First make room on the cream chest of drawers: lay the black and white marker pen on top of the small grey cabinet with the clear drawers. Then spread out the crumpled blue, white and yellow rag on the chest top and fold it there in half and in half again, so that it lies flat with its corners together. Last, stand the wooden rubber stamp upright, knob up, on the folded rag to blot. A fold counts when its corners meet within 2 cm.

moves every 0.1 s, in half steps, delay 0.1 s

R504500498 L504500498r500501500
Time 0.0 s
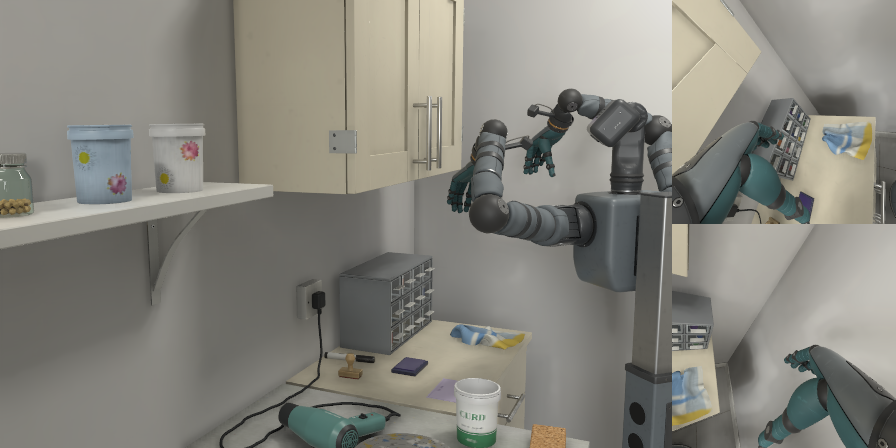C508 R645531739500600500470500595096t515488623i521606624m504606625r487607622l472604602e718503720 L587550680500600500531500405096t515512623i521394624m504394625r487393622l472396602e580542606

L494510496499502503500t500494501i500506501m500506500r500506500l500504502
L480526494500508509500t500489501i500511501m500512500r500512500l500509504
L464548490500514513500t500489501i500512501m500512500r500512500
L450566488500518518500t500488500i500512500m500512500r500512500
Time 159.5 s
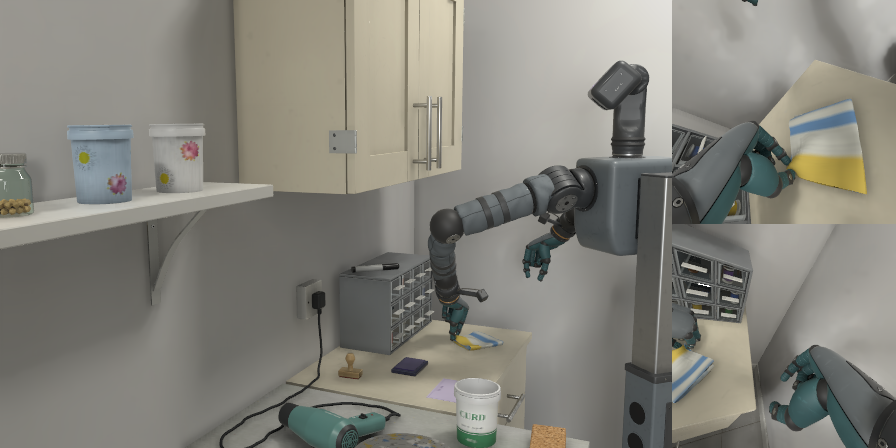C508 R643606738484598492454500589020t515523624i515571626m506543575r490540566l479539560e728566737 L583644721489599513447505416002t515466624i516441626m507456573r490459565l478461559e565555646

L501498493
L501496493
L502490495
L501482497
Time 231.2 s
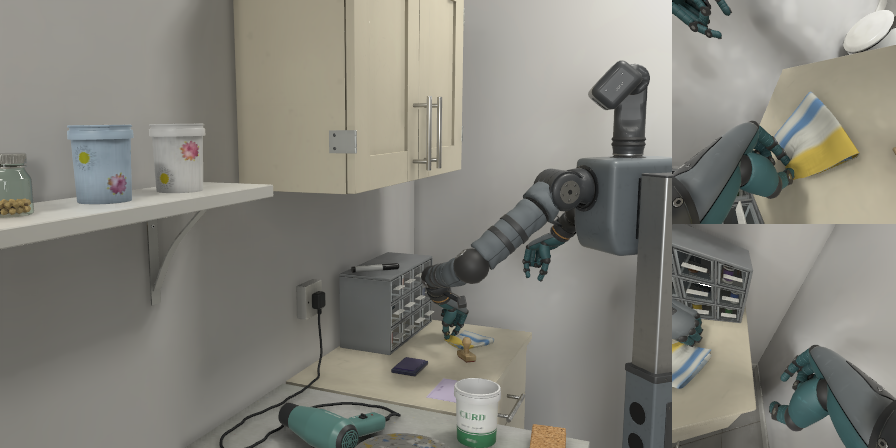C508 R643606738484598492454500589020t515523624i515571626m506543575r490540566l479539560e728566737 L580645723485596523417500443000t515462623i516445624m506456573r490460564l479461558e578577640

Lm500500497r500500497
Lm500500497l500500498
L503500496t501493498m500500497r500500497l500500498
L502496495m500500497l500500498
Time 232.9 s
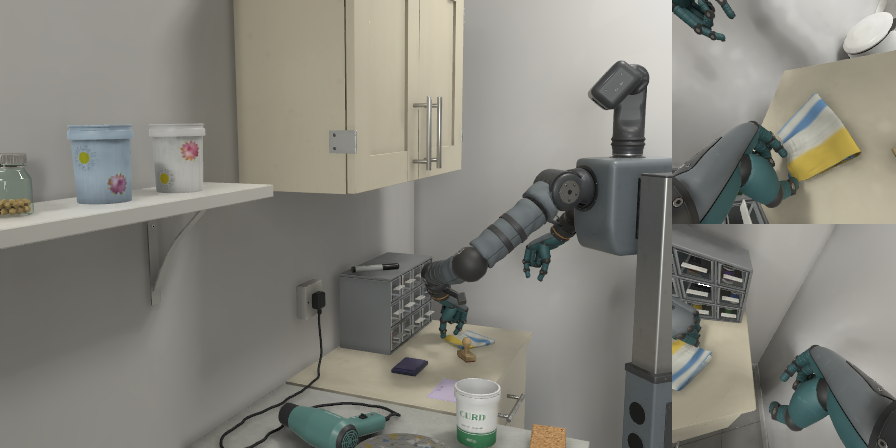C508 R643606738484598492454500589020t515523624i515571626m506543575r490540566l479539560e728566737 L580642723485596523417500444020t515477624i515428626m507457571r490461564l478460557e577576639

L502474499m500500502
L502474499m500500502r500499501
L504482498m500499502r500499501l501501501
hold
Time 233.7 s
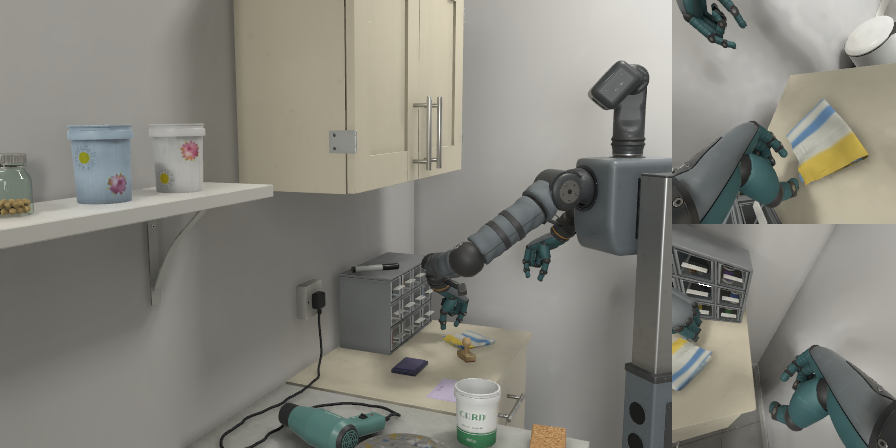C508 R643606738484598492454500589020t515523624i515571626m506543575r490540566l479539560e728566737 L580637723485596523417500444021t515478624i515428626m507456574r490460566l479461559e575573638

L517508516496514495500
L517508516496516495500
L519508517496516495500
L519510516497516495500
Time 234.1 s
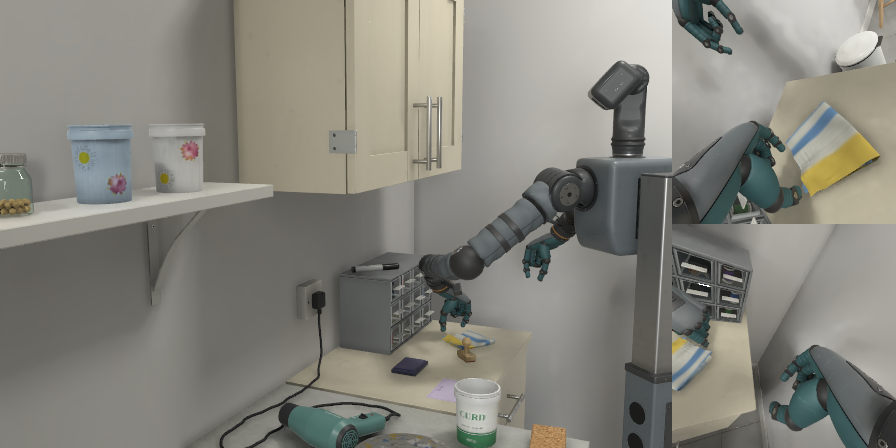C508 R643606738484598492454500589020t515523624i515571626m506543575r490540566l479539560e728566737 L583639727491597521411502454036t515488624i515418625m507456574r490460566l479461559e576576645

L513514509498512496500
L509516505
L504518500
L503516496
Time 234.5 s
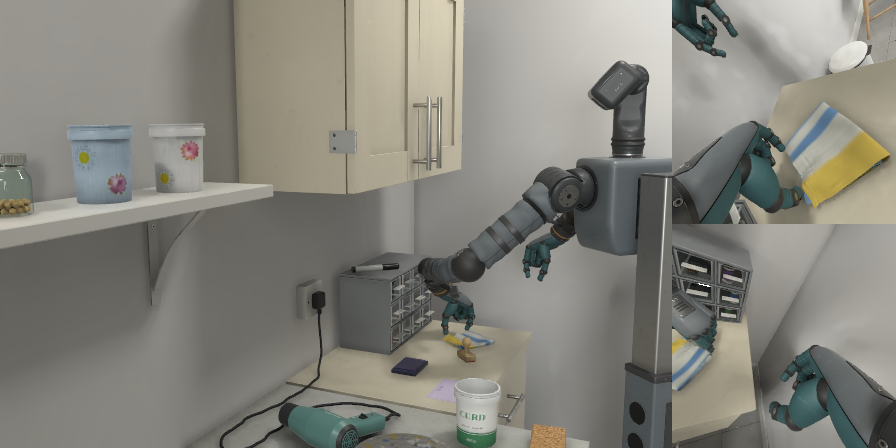C508 R643606738484598492454500589020t515523624i515571626m506543575r490540566l479539560e728566737 L586642729494598520408503460037t515489624i515418625m507456574r490460566l479461559e578579651

L505514496
L505512496
L503508496
Li500500501
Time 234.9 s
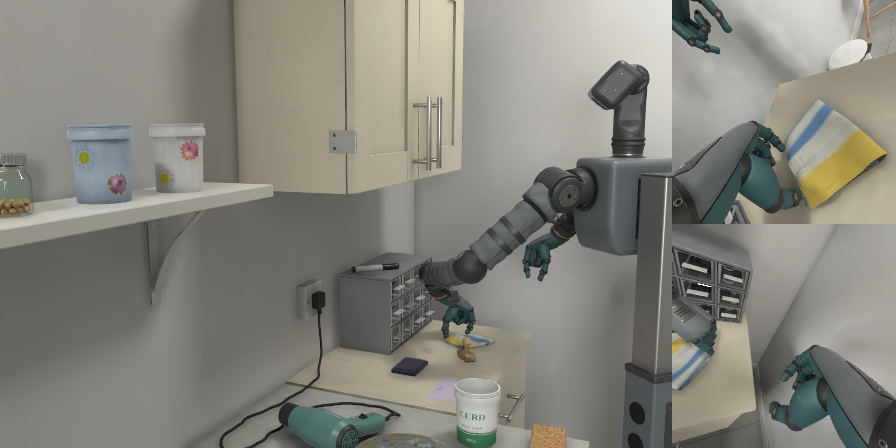C508 R643605738484598492454500589020t515523624i515571626m506543575r490540566l479539560e728566737 L586645728494598521409503460037t514489624i515418625m507456574r490460566l479461559e579580651

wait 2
Lt501499501
Lt501506501i500494500
L504504498t501507501i500493500
L506506499t501508500i500493499
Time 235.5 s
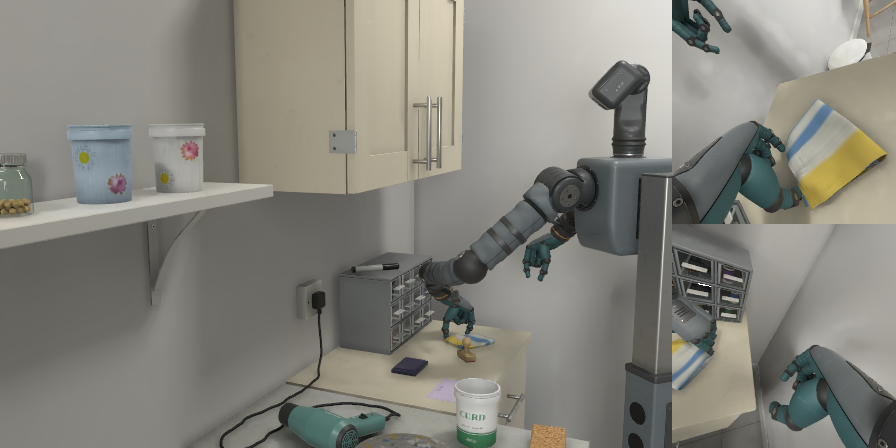C508 R643606738484598492454500589020t515523624i515571626m506543575r490540566l479539560e728566737 L586645728494598520409503459038t515489624i515417626m507456574r490460566l479461559e579580651

L504506500t501507500i500498500
L504506498t501506500
Lt501505500i500501500
Lt500498500i500503500
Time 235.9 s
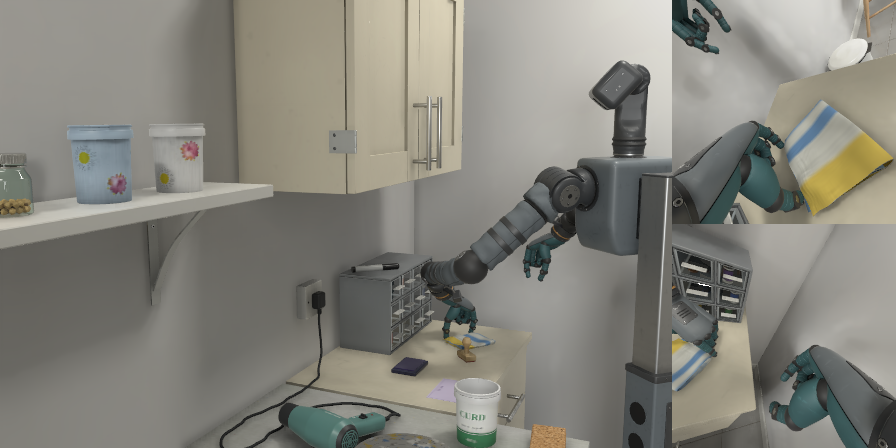C508 R644606738484598492454500589020t515523624i515571626m506543575r490540566l479539560e728566737 L587645729493598520409502460046t515495625i515411626m507456574r490460566l479461559e580580651

Lt501490500i501509500m500500498r500500498l500499498
L500502496t501482499i501516500m500500497r500500497
L503494496t501481499i501516499m500500497l501500497
L505486497i500510499m500500497r500500497l501500497
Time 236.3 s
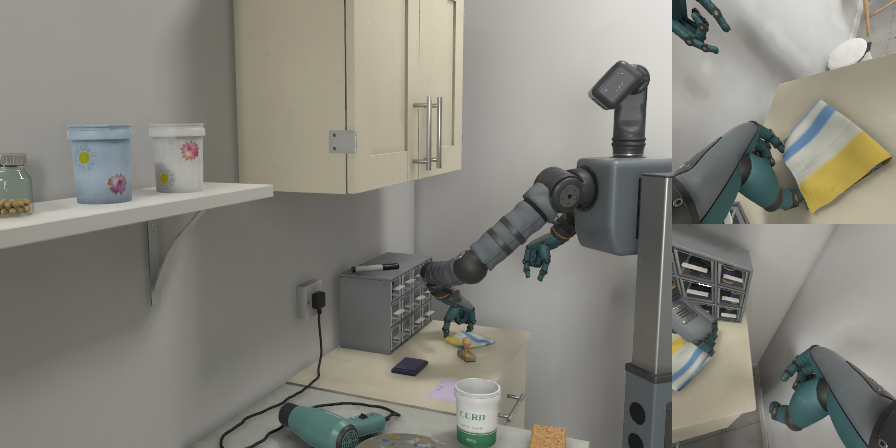C508 R643606738484598492454500589020t515523624i515571626m506543575r490540566l479539560e728566737 L587645729493598520409502459032t515486625i516423626m507456572r490460564l479460558e580580651

L504476498t500491499i500507499m500500497r500500497
L503472496i500503499m500500497l500500498
L504468494t500499500i500501500m500500497r500500497l500500498
L503474492t500510501i499490501m500500505r499499504l500500504
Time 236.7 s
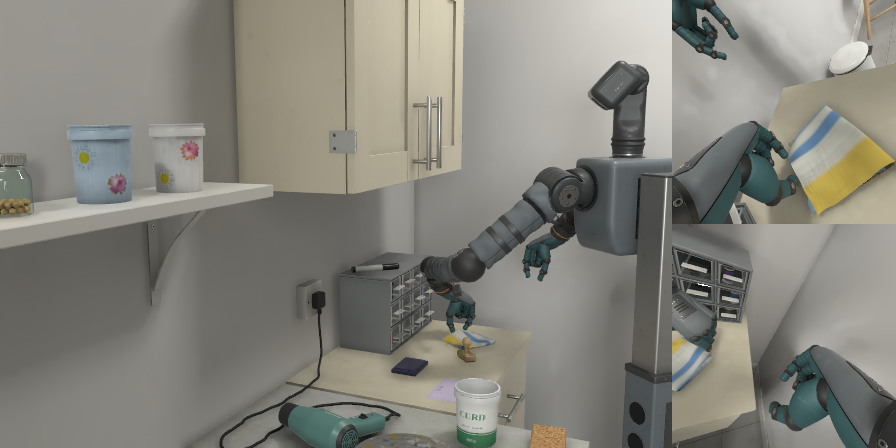C508 R643606738484598492454500589020t515523624i515571626m506543575r490540566l479539560e728566737 L587640729494598520409503460015t515474623i516432624m507456569r490460561l479461555e578579650

L504488494t500516501i499484501
Lt500519501i500483501
Lt500513500i500489500r500500502l500500502
hold
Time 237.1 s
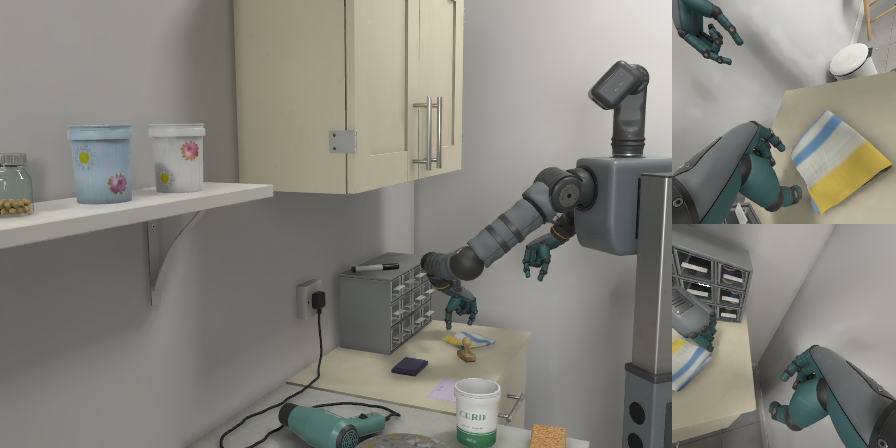C508 R643606738484598492454500589020t515523624i515571626m506543575r490540566l479539560e728566737 L588638728494598520409503460040t515490625i515415626m507456574r490459565l479460559e577577648

hold
L498512501498502501500
L496526502499504503500
L496528502499504503500
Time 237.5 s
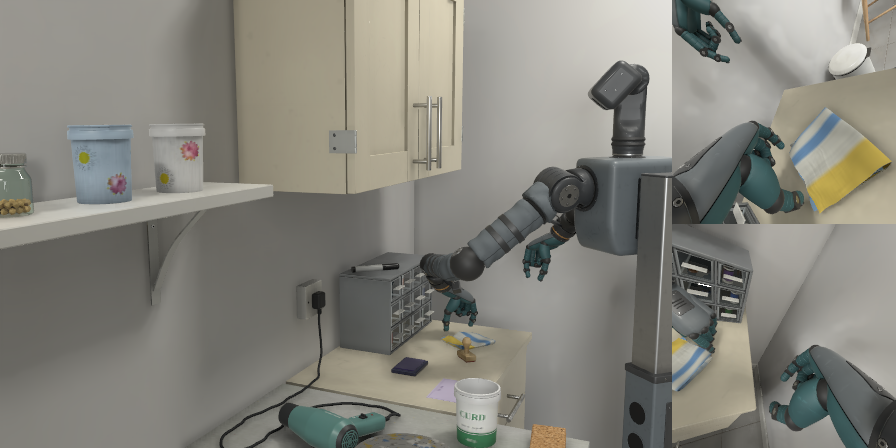C508 R643606738484598492454500589020t515523624i515571626m506543575r490540566l479539560e728566737 L587640728494598520408502460045t515494624i515412626m507456574r490459566l479461559e577578649

L497524499501504502500
L498518496
L503514496
hold
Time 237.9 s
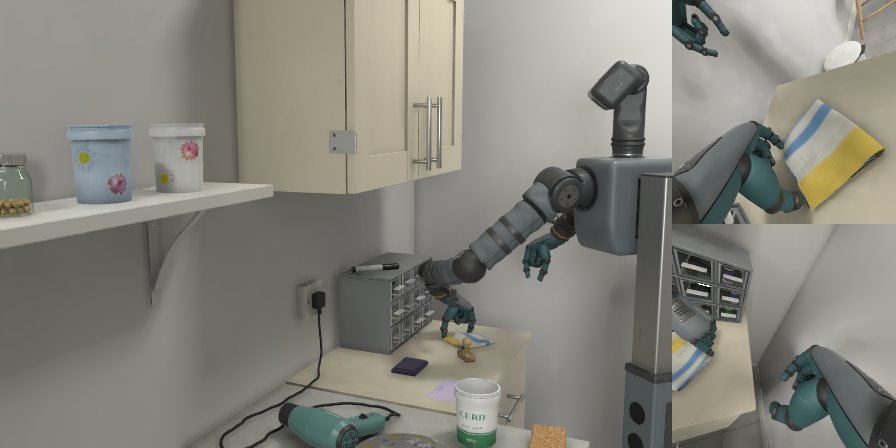C508 R643606738484598492454500589020t515523624i515571626m506543575r490540566l479539560e728566737 L586645728494598520407502463045t515494624i515412625m507456574r490459566l479461559e579580651

L503502496
hold
hold
L501494497t501499500
L501486497
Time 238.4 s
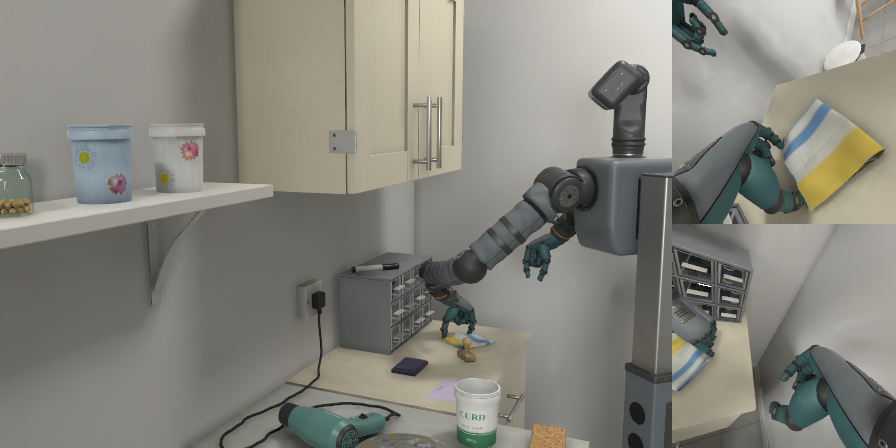C508 R643606738484598492454500589020t515523624i515571626m506543575r490540566l479539560e728566737 L586645728493598520407501463046t515495624i515412625m507456574r490459566l479461559e579580651

L503478496
L505472496
L504470494
L504472494
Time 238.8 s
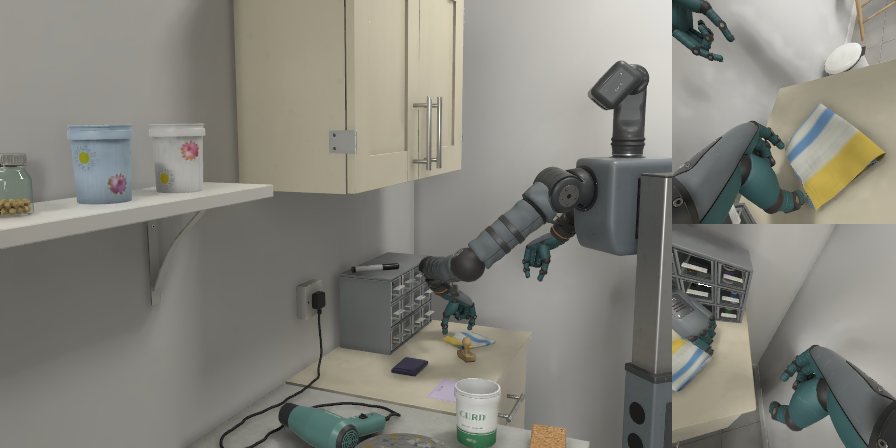C508 R643606738484598492454500589020t515523624i515571626m506543575r490540566l479539560e728566737 L586640728493598520407501462045t516494624i515412625m507456574r490459566l479461559e578578650

L505484496
L504494498
hold
hold
L500502500504504500500t499495500i500505500
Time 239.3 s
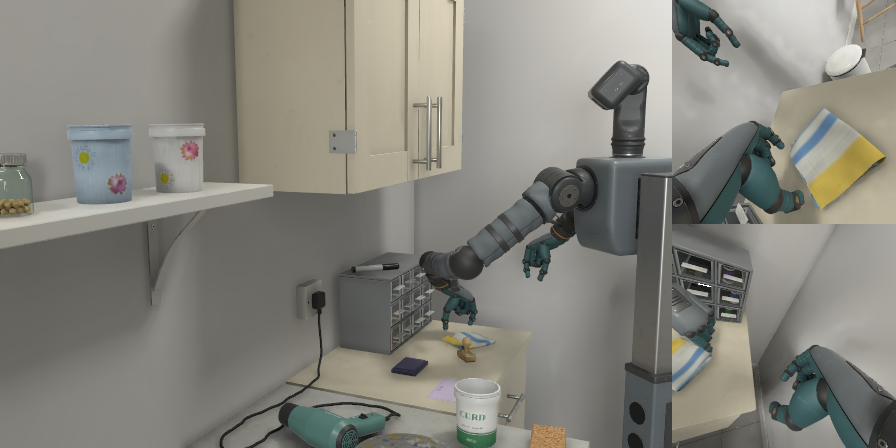C508 R643606738484598492454500589020t515523624i515571626m506543575r490540566l479539560e728566737 L587637727493598520407501462045t516494624i515412625m507456574r490459566l479461559e577577649

L498506501509506500500
L501508502511506499500t500495500
L501510502509506500500t500496500i500504500
L500514500504504500500t500493500i500507500
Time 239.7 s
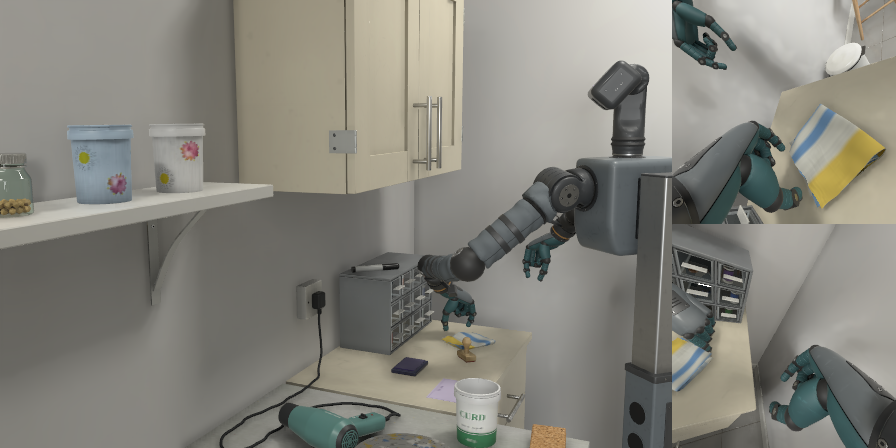C508 R643606738484598492454500589020t515523624i515571626m506543575r490540566l479539560e728566737 L586639728495596526406504467038t515489624i515417625m507456574r490459566l479461559e578578648

L502514499502502499500t500499500i500502500
L504516498t500496500i500505500
L503518496t500502500i500498500
L502518495t500501500
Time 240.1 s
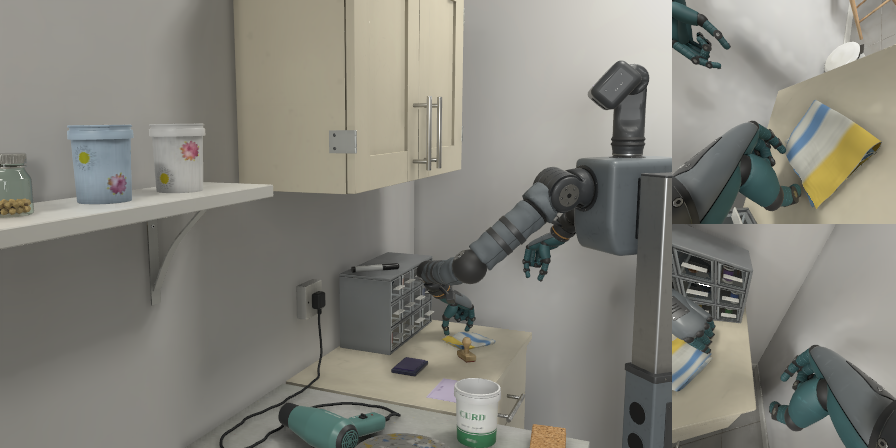C508 R643606738484598492454500589020t515523624i515571626m506543575r490540566l479539560e728566737 L586643728496596527405505468031t515485624i515422626m507456574r490459566l479461559e579579649

L505514496
L503508496
L503506496
hold
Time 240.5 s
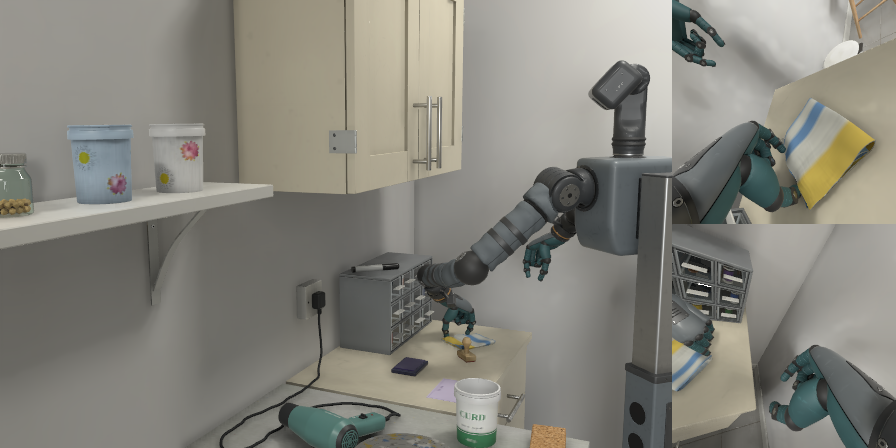C508 R644605738484598492454500589020t515523624i515571626m506543575r490540566l479539560e728566737 L586645727495596528405505468033t514486624i515420625m507456574r490459566l479461559e580580649

hold
Lt502500500i506487500
hold
hold
hold
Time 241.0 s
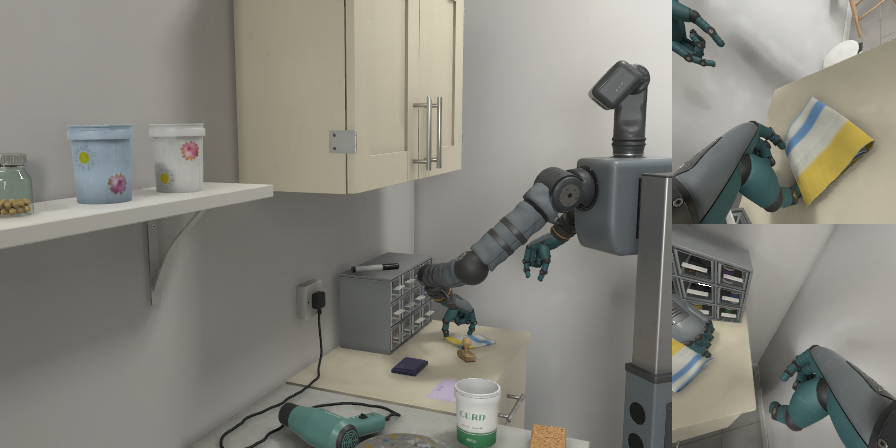C508 R643606738484598492454500589020t515523624i515571626m506543575r490540566l479539560e728566737 L586645727495596528405504468038t514486624i519411626m507456574r490459566l479461559e580580649

hold
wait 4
L504498498
L503488496
L503478496
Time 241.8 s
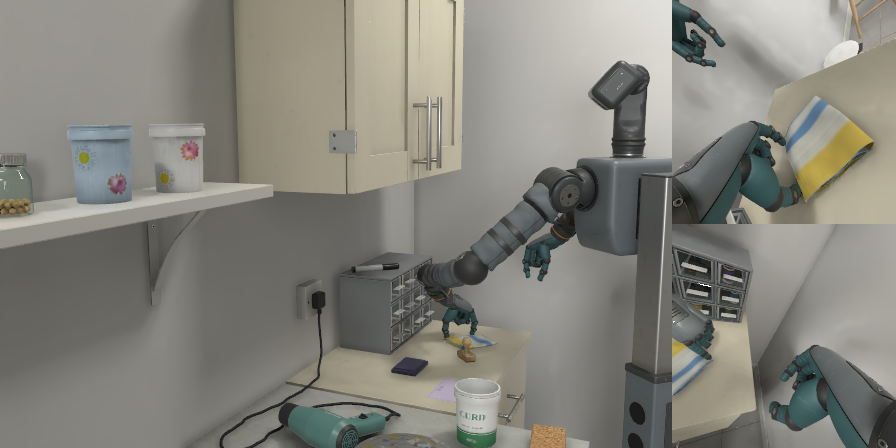C508 R643606738484598492454500589020t515523624i515571626m506543575r490540566l479539560e728566737 L586644727495596527405505468039t515486624i521407626m507456574r490459566l479461559e580580649

L505472496
L505470493e486484494
L504472494
L503484496
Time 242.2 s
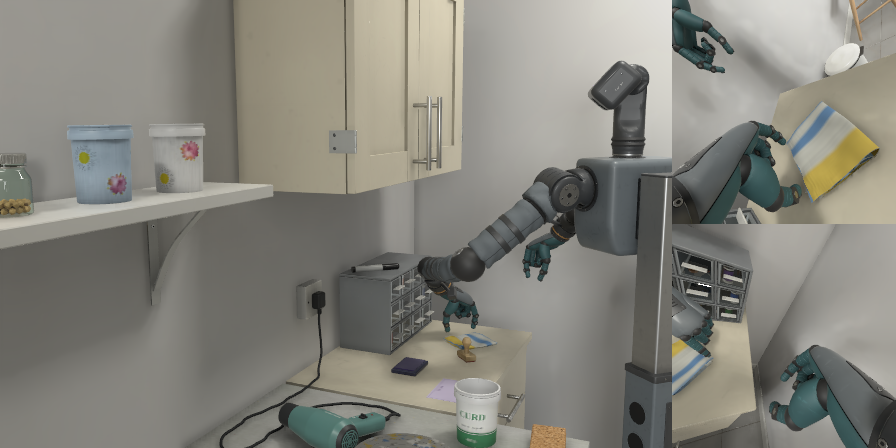C508 R643606738484598492454500589020t515523624i515571626m506543575r490540566l479539560e728566737 L586639727495596527405505468040t516486624i521407625m507456574r490459566l479461559e577578647

hold
hold
L503502501503504501500t499498500i494504500
L503504505506508504500i494510500
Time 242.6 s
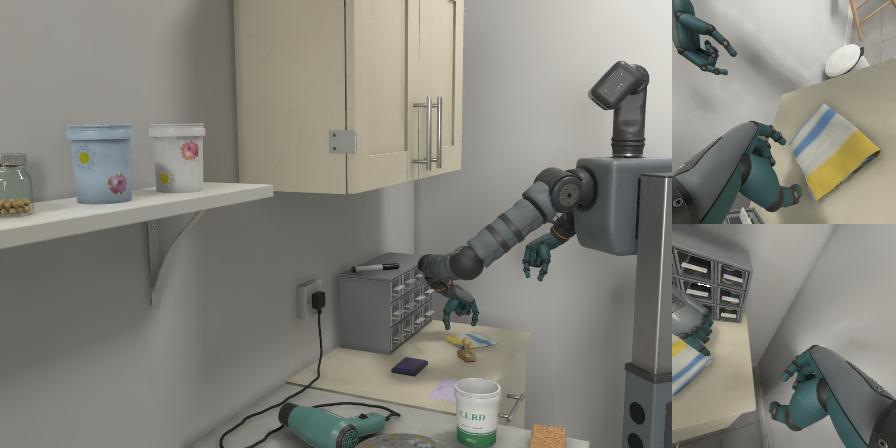C508 R643606738484598492454500589020t515523624i515571626m506543575r490540566l479539560e728566737 L587638727496596528405505468040t516486624i521407625m507456574r490459566l479461559e577577647

L503508505506508504500i495513500
L503512505506506504500t500501500i499502500
L504514503t501490499i501506500m500500499r500500499l500500499
L503514501t500500501i500502500m499500500r500500501l500501500
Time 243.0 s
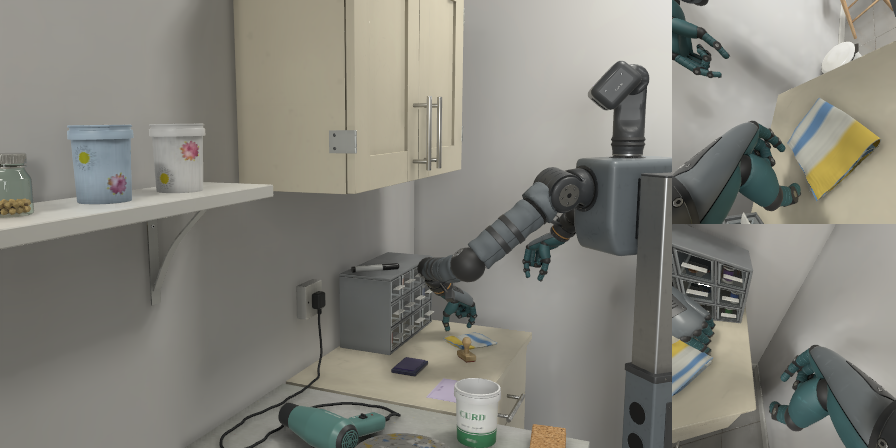C508 R643606738484598492454500589020t515523624i515571626m506543575r490540566l479539560e728566737 L587640728495595532404504473034t515485624i515416626m507456574r490459566l479461559e578578648

L502516499i500504500
L503518496500502500500t500499500i500505499r500500501l501500500
L505518496t500502500i500502500m500500501l501500500
L504514494
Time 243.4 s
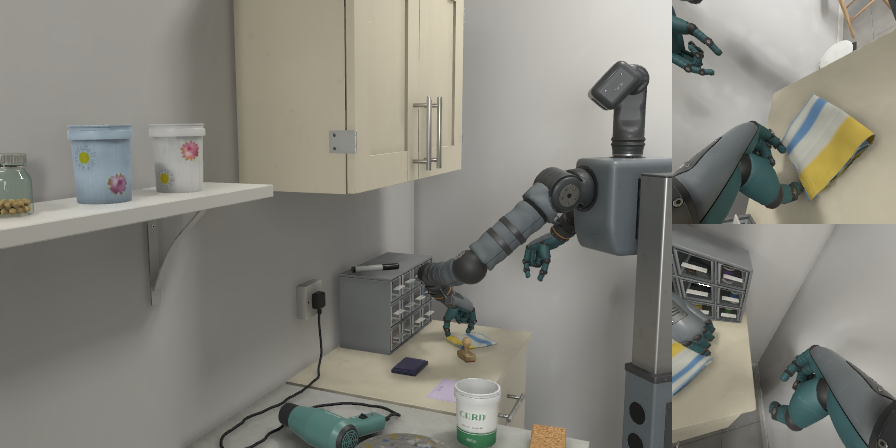C508 R643606738484598492454500589020t515523624i515571626m506543575r490540566l479539560e728566737 L587644728495595532403504474028t515482625i515422625m506456574r490460566l479461559e579580649

L503508496
hold
Lt501503500
Lt502504500
Li505491500
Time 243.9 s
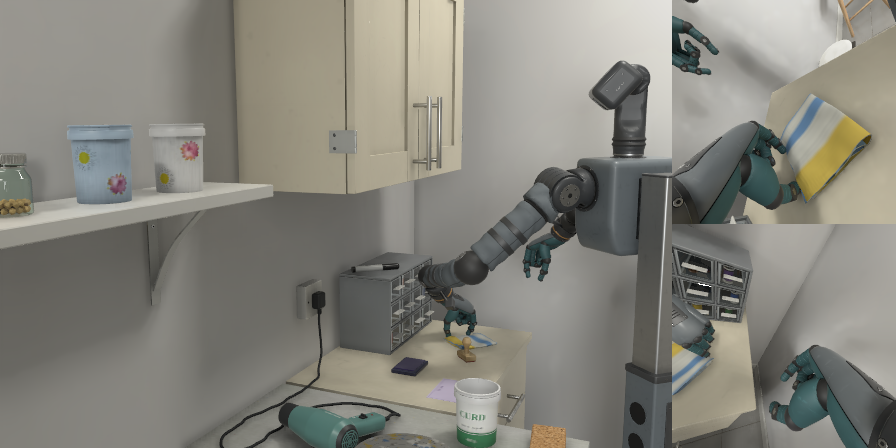C508 R643606738484598492454500589020t515523624i515571626m506543575r490540566l479539560e728566737 L587645728495594532403504474028t514482624i515422626m506456575r490460566l479461559e580580649

Li505490500
Li505492500
hold
hold
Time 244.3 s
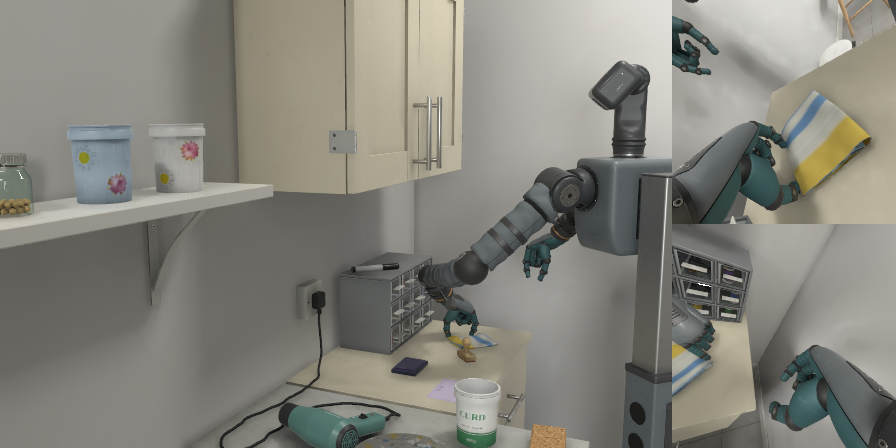C508 R643606738484598492454500589020t515523624i515571626m506543575r490540566l479539560e728566737 L587645728495594532403504474033t515483624i521413626m506456575r490460566l479461559e580580649

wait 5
L502496495
L502488495
L502474495
L503462492499496498500
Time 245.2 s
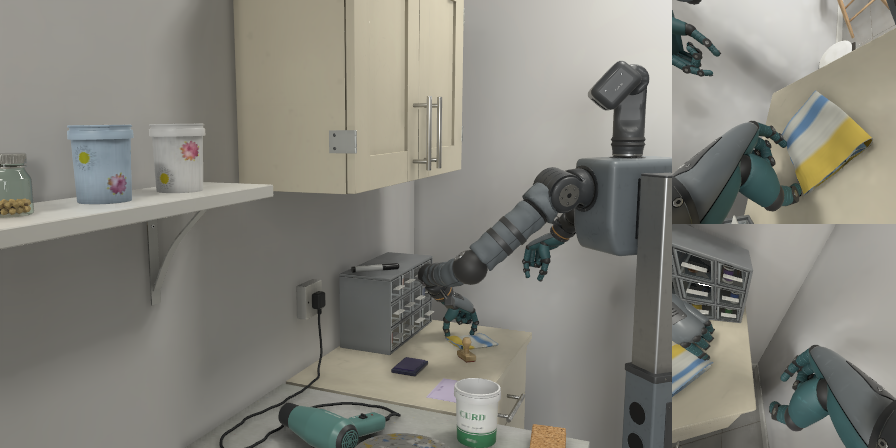C508 R643606738484598492454500589020t515523624i515571626m506543575r490540566l479539560e728566737 L587643728495595532403504474036t516486624i521412626m506456575r490460566l479461559e579580649

L501466488496488497500
L495474485493480495500
L491480482492474493500
L489482481491468491500
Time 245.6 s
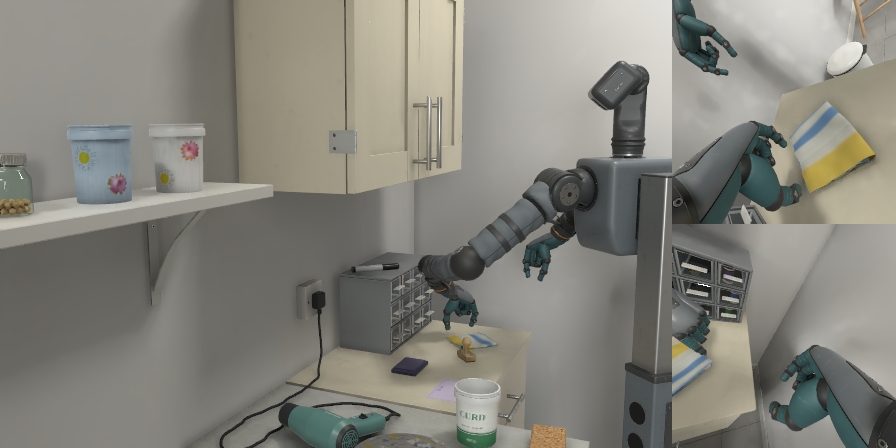C508 R643606738484598492454500589020t515523624i515571626m506543575r490540566l479539560e728566737 L586637725495596528407506464037t516486624i521412626m506456575r490460566l479461559e576576644

L490484478489468490500
L490486478489468490500
L490486480489468492500
L490486478489468492500
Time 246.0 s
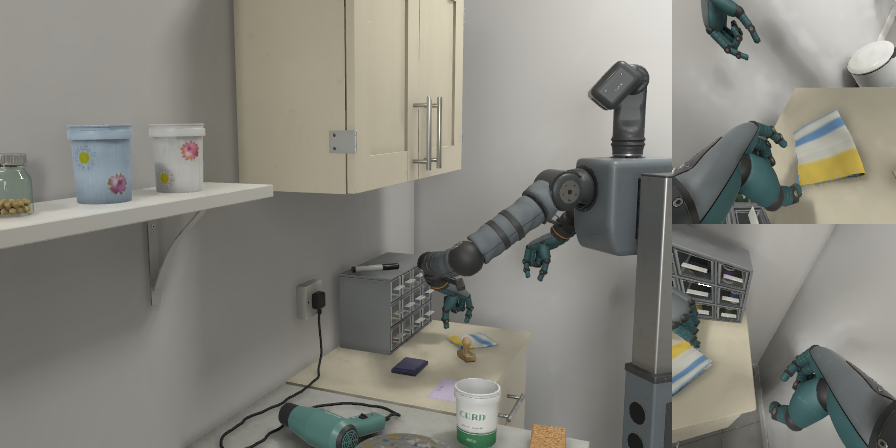C508 R643606738484598492454500589020t515523624i515571626m506543575r490540566l479539560e728566737 L583634720496598519419508441037t516486624i521412626m506456575r490460566l479461559e575572638

L488484479489468492500
L489484481489468492500
L489486481489468490500
L490486478489468490500e487464486
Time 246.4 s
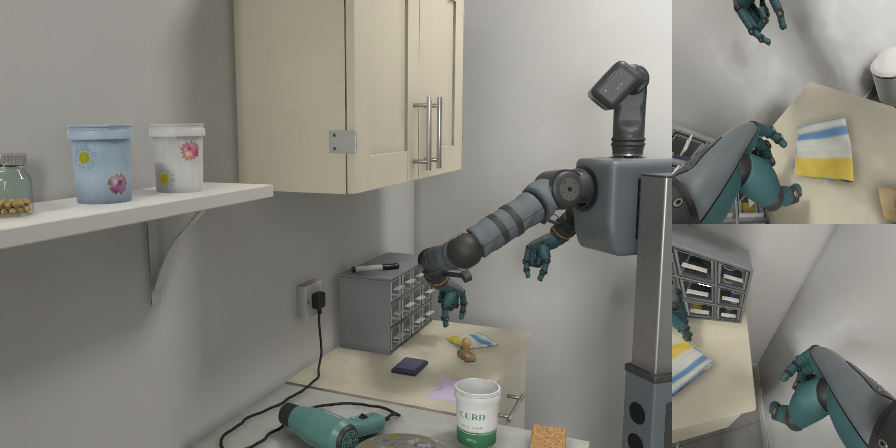C508 R643606738484598492454500589020t515523624i515571626m506543575r490540566l479539560e728566737 L580631716499600510436507423037t516486624i521412626m506456575r490460566l479461559e572567633

L489486477488468493500e487460486
L489486477488468493500e489462486
L489486477490468489500
L490488474490468489500
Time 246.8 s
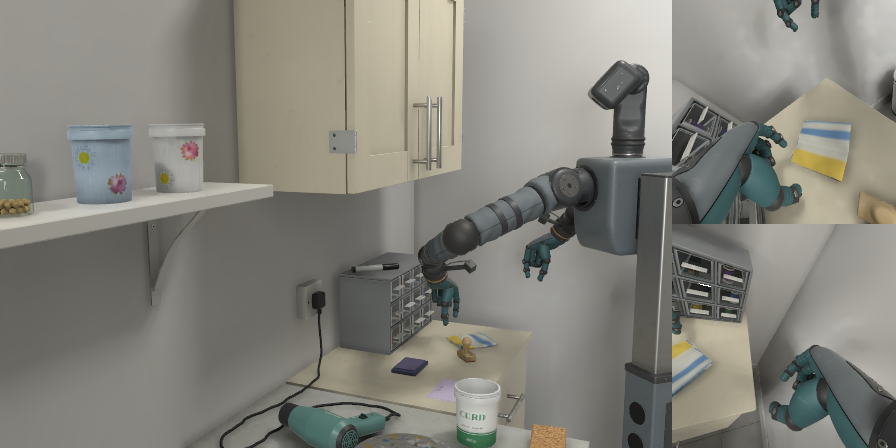C508 R643606738484598492454500589020t515523624i515571626m506543575r490540566l479539560e728566737 L577628711505600501458503409037t516486624i521412626m506456575r490460566l479461559e570558629

L492494466493470486500
L496500460496472482500
L501504455497472479500
L503506452499472479500
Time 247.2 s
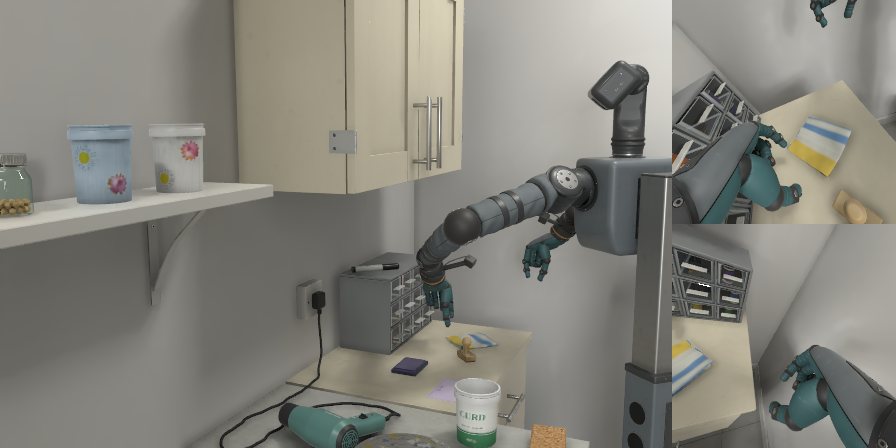C508 R643606738484598492454500589020t515523624i515571626m506543575r490540566l479539560e728566737 L575627704517599499479502402037t516486624i521412626m506456575r490460566l479461559e569552624

L503508450499472479500
L501508451499474479500
L501508451499474479500
L503508452499474480500e549532459
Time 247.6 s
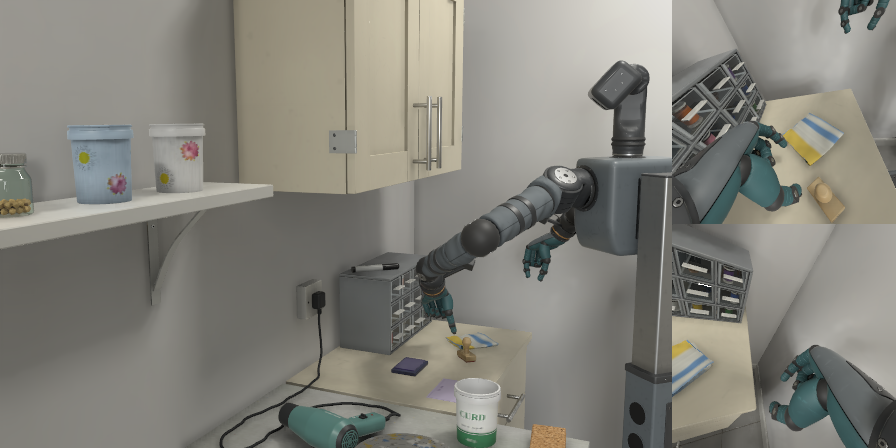C508 R643606738484598492454500589020t515523624i515571626m506543575r490540566l479539560e728566737 L576629694533594503501503400037t516486624i521412626m506456575r490460566l479461559e577556613

L504510454499474480500e553538463
L503510456499476480500e551534471
L503506465499482485500e538524482
L502504477501488488500e526516490
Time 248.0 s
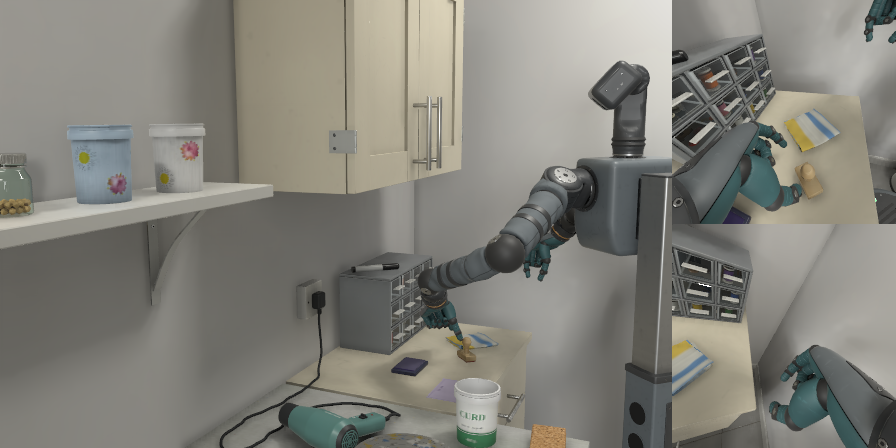C508 R643605738484598492454500589020t515523624i515571626m506543575r490540566l479539560e728566737 L576631684546588510520501402037t516486624i521412626m506456575r490460566l479461559e588563605

L501502488e512508497
L503500496499498498500e502502499
hold
hold
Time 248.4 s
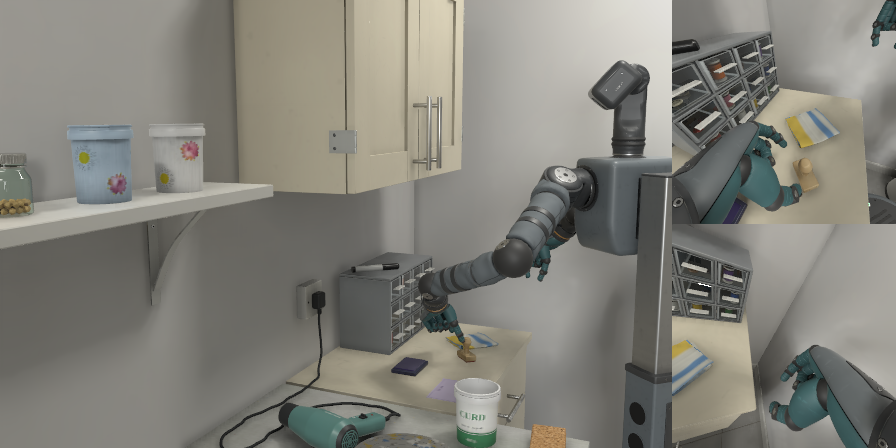C508 R643606738484598492454500589020t515523624i515571626m506543575r490540566l479539560e728566737 L576631682549586512524500403037t516486624i521412626m506456575r490460566l479461559e592565603

L512514501t499506500i495502500
L520530504t499507500i495501500
L522538505501498502500i495501500
L522540505
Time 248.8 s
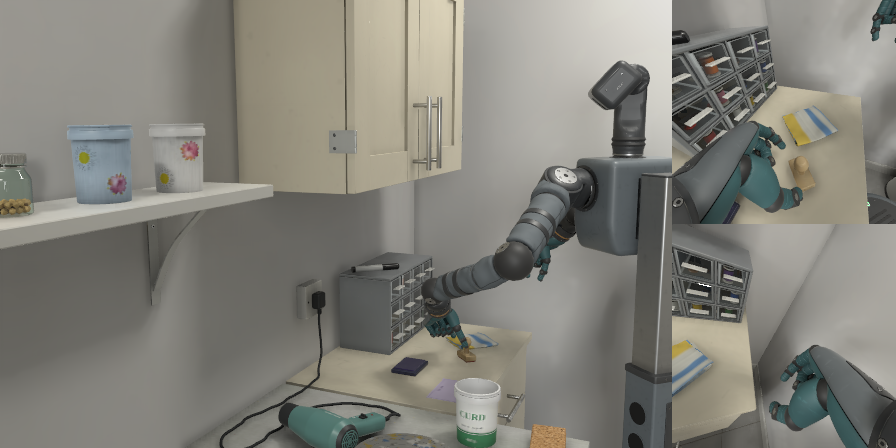C508 R643606738484598492454500589020t515523624i515571626m506543575r490540566l479539560e728566737 L579635683549587512524500403041t515491624i517414626m506456575r490460566l479461559e592567603

L521534503
L517526503
L514520502
L512516501
